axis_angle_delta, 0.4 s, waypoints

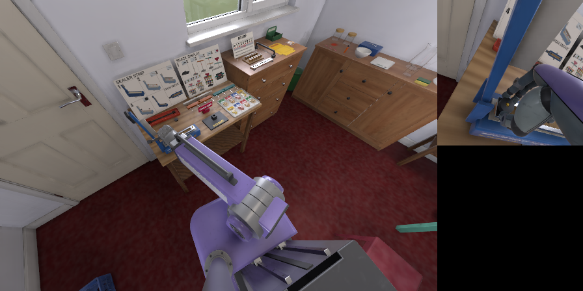R 633 216 88, 4 12 -99, 100 -4 4, 19, tips 13 29 121, 24 64 123, 6 64 121, -8 28 65, -17 31 57. Base. Camera 19 141 831, 49 -23 -84, -43 -90 0

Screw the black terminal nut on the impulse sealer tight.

position: 0.2 0.1 0.1; rotation: -0.03 -0.02 -1.00 27.6; gripper: 1.9; thumb: 0.1 0.0 0.0; index: 0.0 0.1 0.0; middle: 0.0 0.0 0.0; ring: 0.0 0.0 0.1; little: 0.1 0.0 0.1
base: 0.0 -0.1 0.0
